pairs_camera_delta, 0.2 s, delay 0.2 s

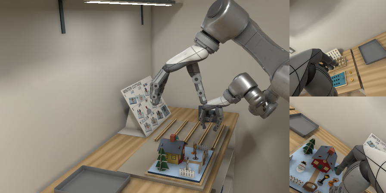R 277 130 1244, -5 95 31, -89 -18 42, 16, tips 15 28 134, 17 74 135, 7 47 80, -11 43 71. L 93 6 770, 4 96 27, 99 0 -14, 104, tips 9 10 133, 25 -112 135, 6 -113 135, -11 -113 131. Base. Camera 1465, -3 -96 -27

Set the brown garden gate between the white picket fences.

done
